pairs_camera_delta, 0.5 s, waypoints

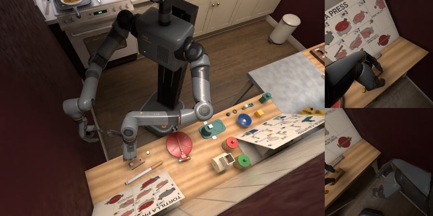R -355 149 948, 60 33 73, -60 79 14, 18, tips 17 22 123, 26 70 125, 6 44 75, -13 40 67. L -199 243 929, -30 27 91, -23 -95 21, 11, tips 17 -27 124, 25 -66 125, 6 -44 74, -13 -40 66. Base. Camera 1070, 4 -45 -89

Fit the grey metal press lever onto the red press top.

R: position x=+0 y=+0 z=+0 grip=+1 thumb thumb_x=+0 thumb_y=+0 thumb_z=+0 index index_x=+0 index_y=+0 index_z=+0 middle middle_x=+0 middle_y=+0 middle_z=+0 ring ring_x=+0 ring_y=+0 ring_z=+0 | L: position x=+100 y=+86 z=+2 rotation rx=-3.6 ry=+0.4 rz=-35.0 grip=+5 thumb thumb_x=-1 thumb_y=+3 thumb_z=+1 index index_x=+0 index_y=-3 index_z=+1 ring ring_x=+0 ring_y=+0 ring_z=+0 | base forward=+0 left=+0 turn_left=+0.0
